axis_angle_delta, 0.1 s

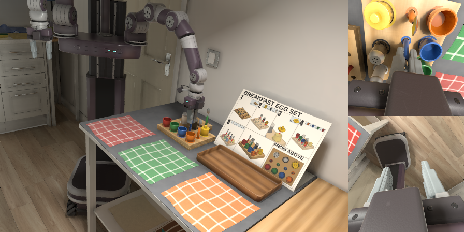R 327 -221 1116, 0 1 -100, 0 -100 -1, 55. L 431 494 895, 0 -1 -100, 61 -80 0, 11. Base. Camera 1655 275 1474, -90 10 -42, 6 99 11

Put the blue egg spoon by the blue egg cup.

right position: 0.0 0.0 0.0
left position: 0.0 0.0 -0.4; rotation: 0.48 -0.88 0.07 0.1; gripper: 0.0
base: 0.0 0.0 0.0
